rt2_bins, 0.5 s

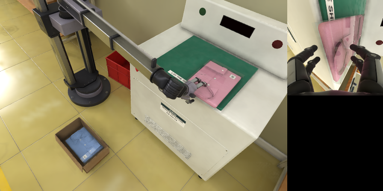R 1142 100 895, 12 80 -59, 9 58 81, 84, tips 18 -54 147, 18 46 147, -18 53 147, -18 -52 147. Camera 1370 -555 1611, -43 46 -78, 70 71 4

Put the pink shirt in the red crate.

0 128 128 128 128 128 128 117 128 133 128 128 122 128 128 123 128 128 134 128
